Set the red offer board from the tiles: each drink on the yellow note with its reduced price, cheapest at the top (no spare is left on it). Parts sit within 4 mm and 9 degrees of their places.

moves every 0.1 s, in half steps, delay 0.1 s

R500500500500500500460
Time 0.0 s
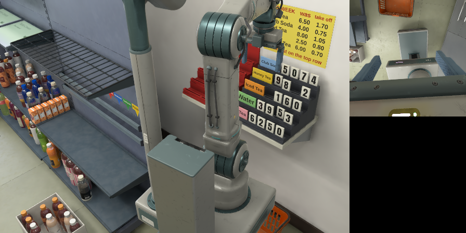C535 R564647519500600500580500440110e522583442

R499500494500488500460
R499500485500470500460
R499500475500452500460
R498500469500440500470
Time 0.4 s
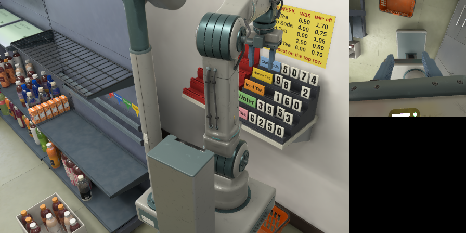C535 R563648516500600500590500456030e521584440

R497500465500432500500
R497498463500424500500
R498498461500420500500
R498500459500416500500
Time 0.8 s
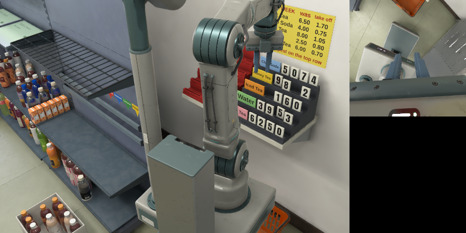C535 R563647509500600500600500506025e519585433

R496500458500416500500
R496500458500418500500
R498500461500422500500
R499500465500426500500
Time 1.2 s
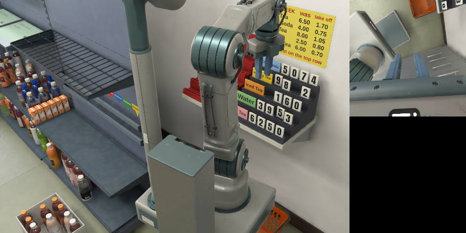C535 R562648501499600500581500559025e519586425

R498500469498436500500
R497500473498446500500
R498500481500462500500
hold
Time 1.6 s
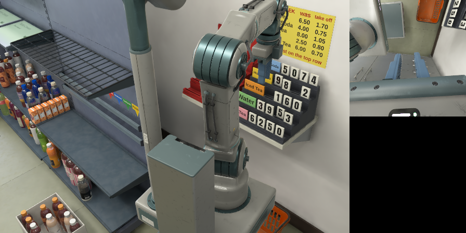C535 R562648495499600500552501585025e519588419

hold
hold
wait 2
B500500502
B500500507
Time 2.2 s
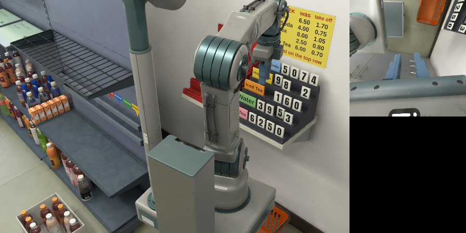C535 R562648495499600500551501586025e520588419

B500500515
B500500525
R500498500500498500500 B500500533
B500500540
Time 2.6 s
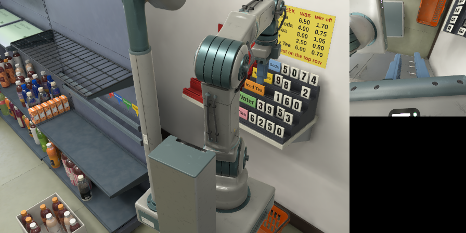C535 R559648497499600500547501588025e521588419

R500500500 B500500546
B500500552
B500500559
B500500565
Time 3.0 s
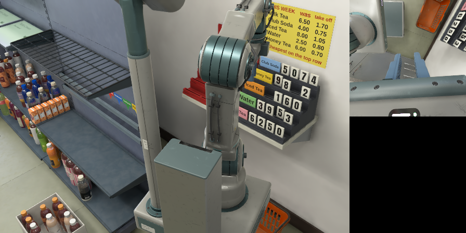C535 R550648502499600499534501594025e523588419

B500500570
B500500575
R498500502 B500500579
B500500584
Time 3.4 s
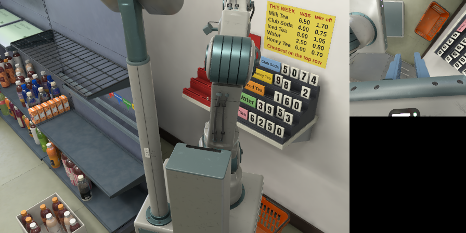C535 R536648507499600499515501599025e526588421

B500500586
B500500589
B500500590
B500500592
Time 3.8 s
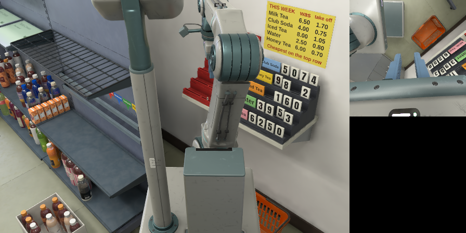C535 R518648510500600499491501600025e529588424

B500500592
B500500592
B500500590
B500500588
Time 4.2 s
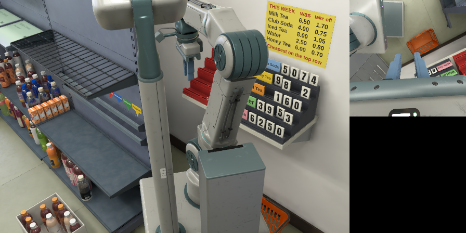C535 R499648508500600499466501594025e532588427

B500500585
B500500582
B500500578
B500500573
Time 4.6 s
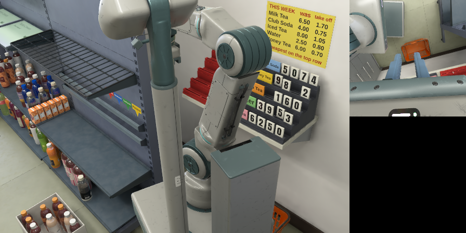C535 R483648501500600499445501583025e533588430

R502500500 B500500568
B500500562
B500500556
B500500549
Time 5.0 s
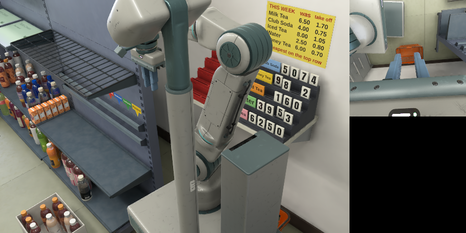C535 R471648494500600499430501572025e534588433

B500500543
B500500535
B500500528
B500500519
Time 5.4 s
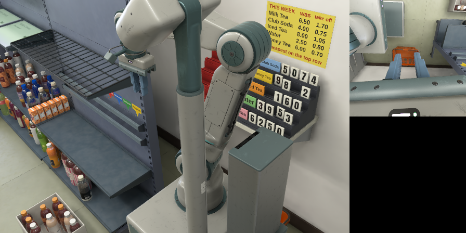C535 R464648488500600499422501563025e534588435

B500500512
R502500502 B502500504
B509500502
B522500502
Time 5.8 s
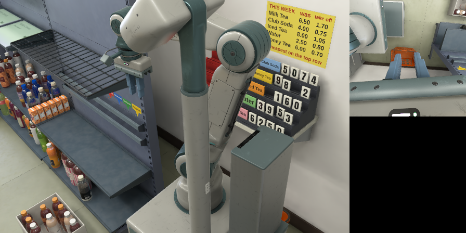C535 R463648487500600499420501561025e533588436

B536500504
B549500506
B558500508
B565501510
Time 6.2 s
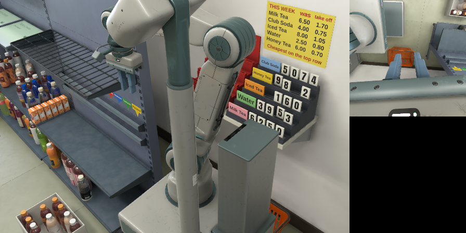C535 R451648497500600499420501560025e520588449

B567501510
B566501509
B560500506
B553500506
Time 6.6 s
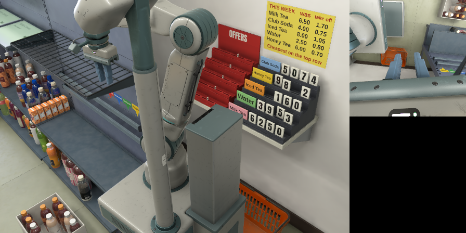C535 R430648513500600499418501557025e500588467

B542500506
B530500505
B515500503
B504500499
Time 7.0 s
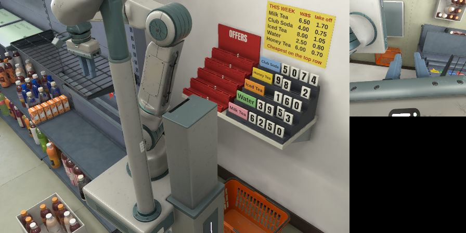C535 R417648523501600499417501556025e490588476

B500500493
B501500486
R498500502 B503500477
B505500471
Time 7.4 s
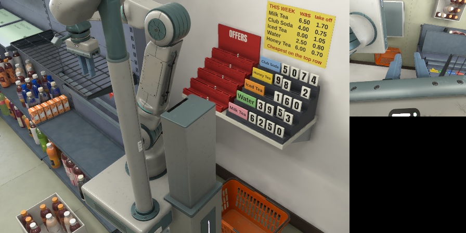C535 R418648524500600499419501558025e490588476

B506500465
B507500460
R500500502 B508500454
R502500500500502500500 B509500448
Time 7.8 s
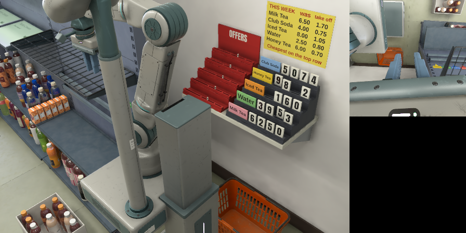C535 R421647531500600499425501566025e488588476

B509500443
B510500437
B511499433
B512499428
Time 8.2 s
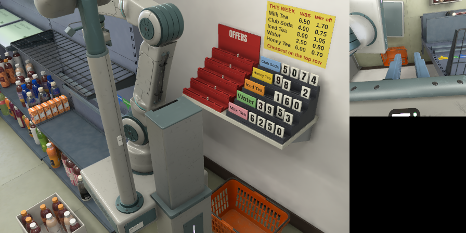C535 R429647542500600499437501578025e485588476

R500500502 B512499424
B513499420
B514499416
B515499414
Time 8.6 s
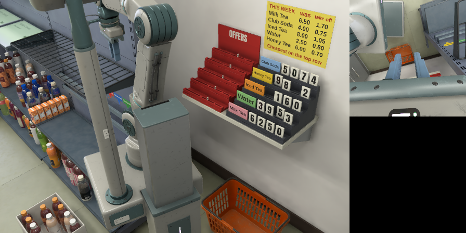C535 R441647554500600499455501589025e482588477

B515499411
R502500500 B515499409
B515499407
B515499407
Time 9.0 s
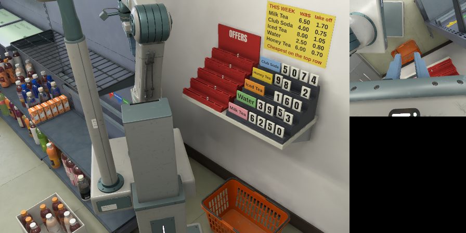C535 R457647564500600499479501598025e478588480

B515498407
B515498407
B515498407
B515498409
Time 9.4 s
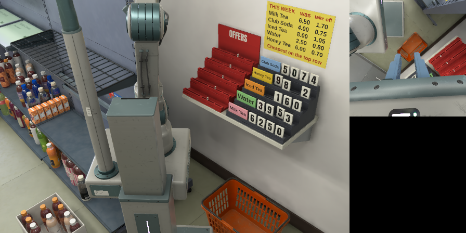C535 R477648570500600499504501600025e475588483

B515498411
B514498414
B514498417
B513498420
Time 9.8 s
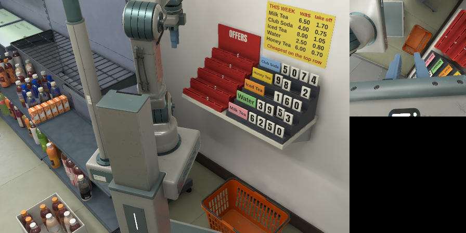C535 R496648571499600499529501596025e473588487

B513499423
B512499427
B511499431
B510499435
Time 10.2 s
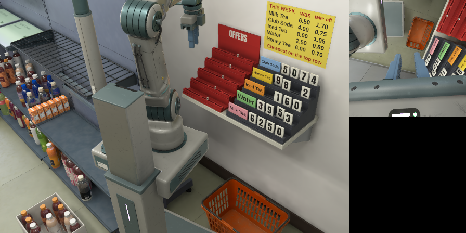C535 R513648567499600500549501587025e472588490

B510499441
B509499446
B508499452
R498500500 B507499457
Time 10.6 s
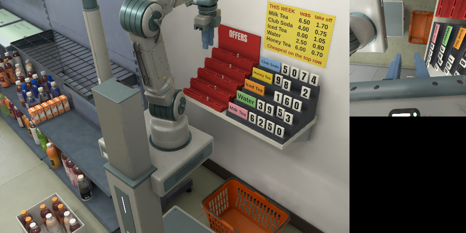C535 R525648563499600500563501578025e472588493

B506499463
B505499470
B504499476
B503499483
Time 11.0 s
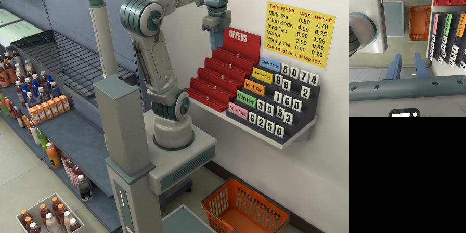C535 R532648559499600500570501571025e472588494

R500500502 B501499489
hold
hold
hold
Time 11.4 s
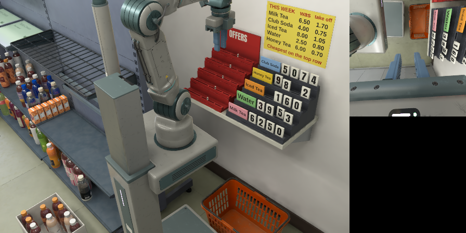C535 R533648558499600500572501570025e472588495

hold
R507514507 B500500500
R515532517
R524552531
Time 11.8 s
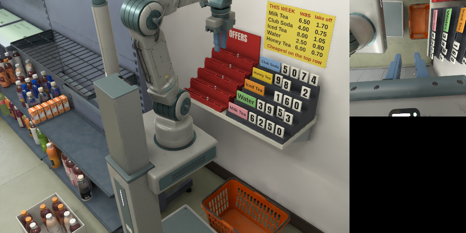C535 R534650559499600500572501569025e474587497

R531566541
R538580546
R541586551500502500500
R542590553
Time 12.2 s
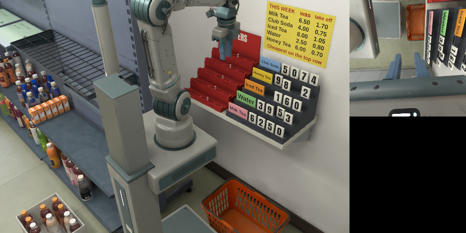C535 R541666568499600499572501569025e482584509

R542590553
R543592551
R542592553
R544592554
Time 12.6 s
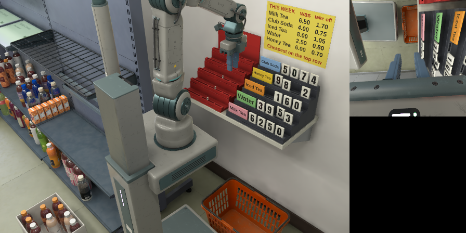C535 R550684579499600499572502569025e493584527

R544590554500502498500
R542590553
R542590553
R542592553
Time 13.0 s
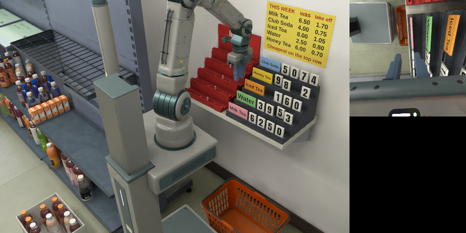C535 R559703589499600499573501568025e506589547

R543590551
R536580546502502500500
R529566538
R519550526
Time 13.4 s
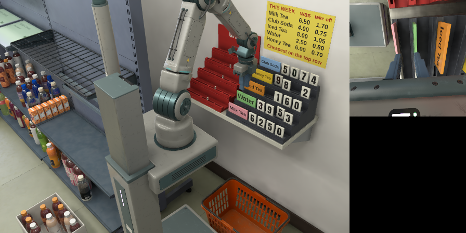C535 R566719598499600499574502568025e517598561

R513536517
R507518507
hold
hold
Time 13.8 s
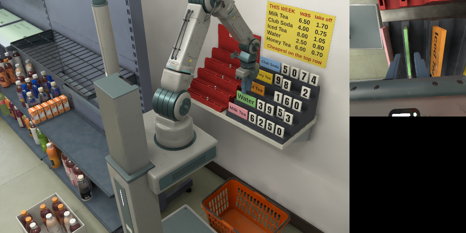C535 R568724601499600499574501568025e520601564

R498500500
hold
R500506498
R503518496
R505526497498500498500
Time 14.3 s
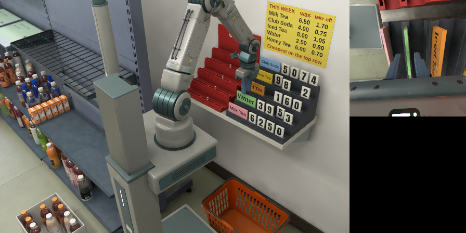C535 R568725600499600499574501568025e521602565

R504528499
R500522500
R500514500
R500506500
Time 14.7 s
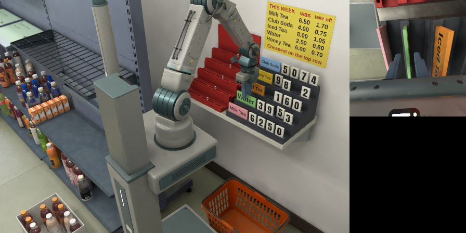C535 R568730600500600499574501568025e523604567

hold
hold
R500500500500500500475
hold
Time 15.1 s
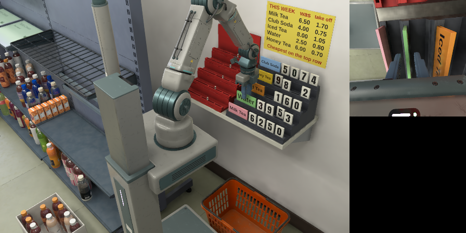C535 R568730600500600499574501568019e523604567

hold
hold
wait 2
R500488500
R500472500e486488491
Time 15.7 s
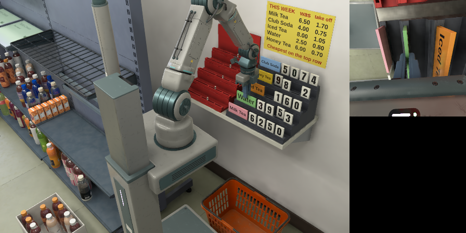C535 R568730600500600499574501568005e523604567

R500448500e475478483
R500432502e469472473
R495414513e466470469
R492408529e464472474
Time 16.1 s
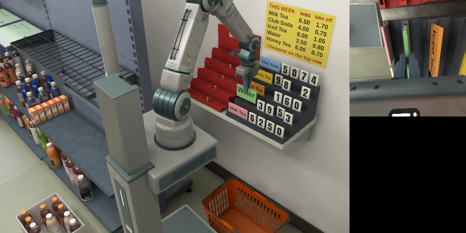C535 R568717601500600499574501568005e517599562

R484420558e469484494
R477442581502500500500e477500514
R472460598502500498500
R471468604
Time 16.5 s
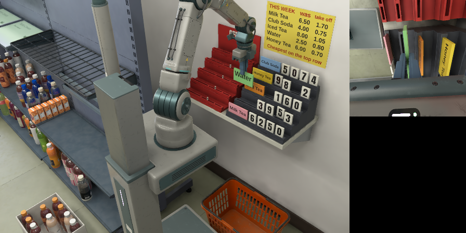C535 R564704616501600500574500568005e511597563

R468474606502500498500
R470476606502500498500
R471476604
R471476604502500498500
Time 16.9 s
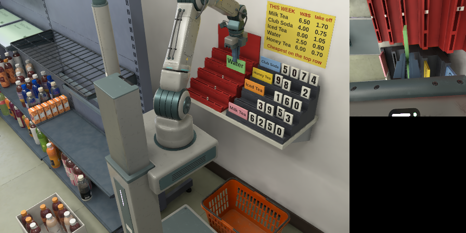C535 R558698637502600500574498567005e510602573

R471476604
R471476604502500498500
R471474604502500498500
R471476604503500496500
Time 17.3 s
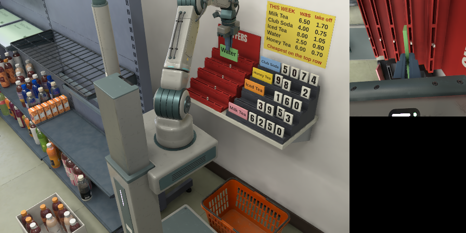C535 R553693659503600501574497567005e509611584

R471478602
R474482597502500498500
R479492584
R485502564
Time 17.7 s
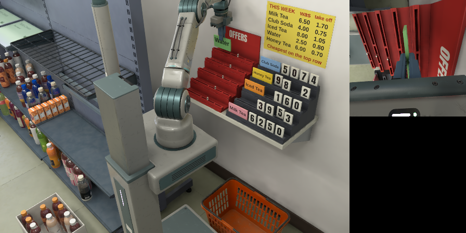C535 R547690678505600502574495567005e510626596

R491512537
R497516514
R500512502
R500504498502498500500
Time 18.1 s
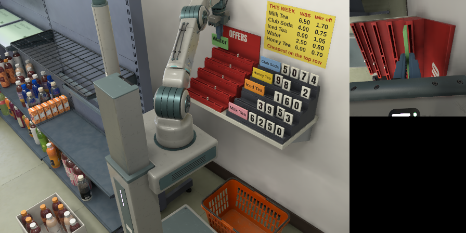C535 R546692683505600502574495567005e510632600

R500500500
hold
hold
R509502504500500498500
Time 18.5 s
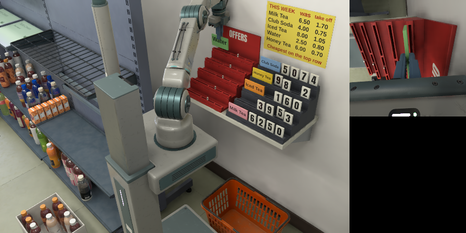C535 R546693683504600503573495568005e510631600

R517506506
R515516505
R507524504
R502526502
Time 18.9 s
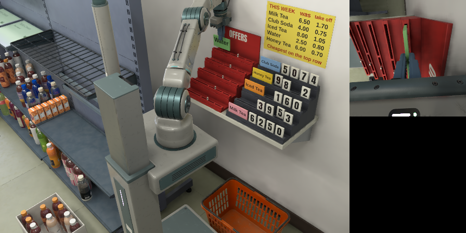C535 R549695684506600504573493568005e512634601

R502528500
R502528500e493504505
R502528500
R502520500
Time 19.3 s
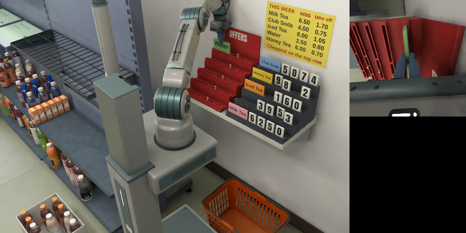C535 R549700684506600504573493568005e511634602

hold
R502504500500500502500
hold
hold
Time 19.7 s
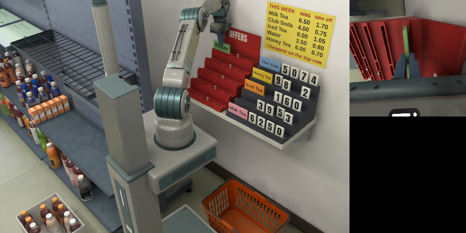C535 R549702684506600504573493568005e510634602

hold
R502500500498500502525
hold
hold
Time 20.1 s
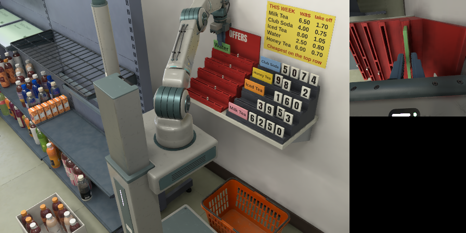C535 R549702684506600504574493567030e511635602

hold
hold
hold
hold
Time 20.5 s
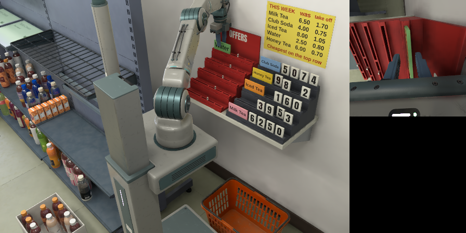C535 R549702684506600504574493567030e511635602

hold
hold
hold
R500488500500500502495
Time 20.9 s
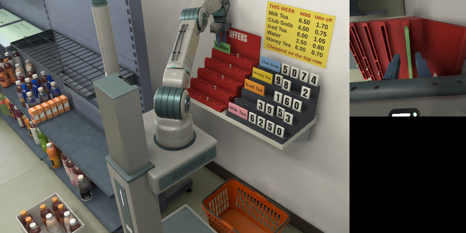C535 R549702684506600504574493567030e511635602

R501474496
R507456485
R515446468
R528460440
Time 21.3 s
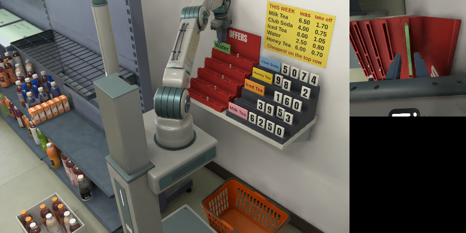C535 R550695681505600504574494567025e511630599

R541482417
R550502402498500502500
R552512402
R554518405498500502500
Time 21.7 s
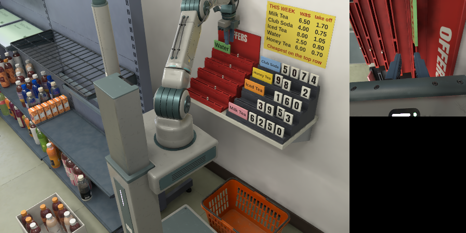C535 R559693663504600503574495567025e513616588

R552518404
R552518402498500502500e513466456
R552520402e512470460
R554520403498500502500
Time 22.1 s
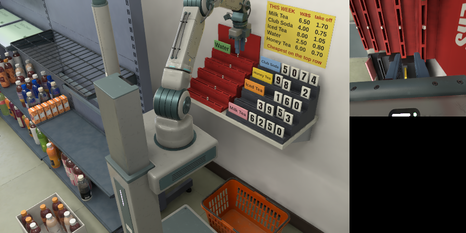C535 R570698644503600502574496568025e516609578

R554518405
R554518403498500502500
R552520404
R552520404498500502500
